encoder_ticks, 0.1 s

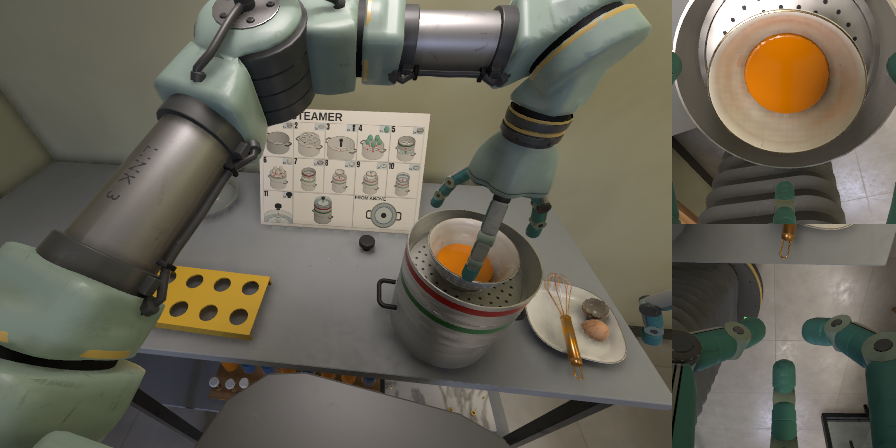R joints 127 71 -113 128 -111 114 -51, 349 -346 217, 0 0 -100, -36 -93 0, 30, tips 0 -23 146, 20 12 146, -20 12 146. L joints 112 -4 -93 78 -104 111 -27, 445 -112 264, 0 2 -100, 29 -96 -2, 142, tips 0 81 147, 70 -40 147, -70 -40 147. Torso joints 381. Base. Head 14 44. Camera 105 17 569, 69 17 -70, 24 -97 0
3496,2856,763,3506,786,3343,1464,30,0,-23,146,20,12,146,-20,12,146,3323,1998,994,2941,867,3312,1740,142,0,81,147,70,-40,147,-70,-40,147,381,0,0,2048,2207,2549

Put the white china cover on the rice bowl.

3494,2855,763,3505,785,3341,1464,30,0,-24,146,20,12,146,-20,12,147,3339,1993,1010,2916,861,3348,1709,142,0,81,147,70,-40,147,-70,-39,147,382,0,0,2048,2207,2549
